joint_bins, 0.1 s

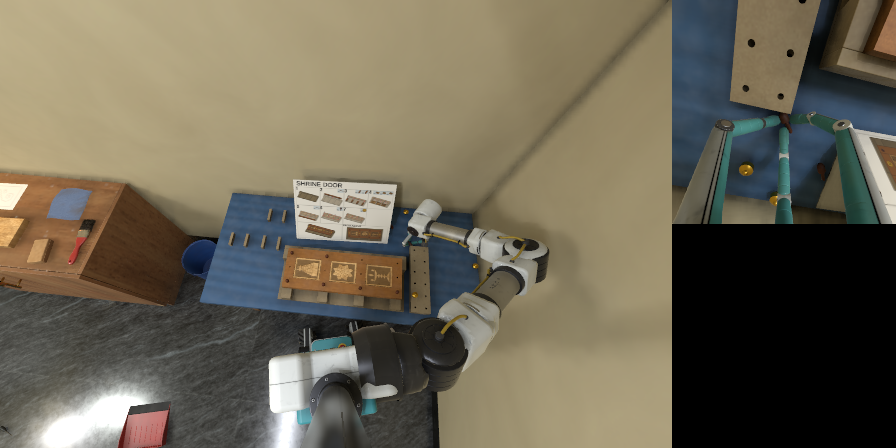R joints 63 62 -104 96 70 -55 -17, 480 -416 12, 0 0 -100, 51 86 0, 14, tips 0 -13 200, 14 8 200, -10 5 199. Torso joints 531. Base. Camera 35 -19 1235, 43 -5 -90, -13 -99 0

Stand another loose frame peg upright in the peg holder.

128 128 128 128 128 128 128 17 128 128 128 128 128 128 129 127 128 128 128 128 128
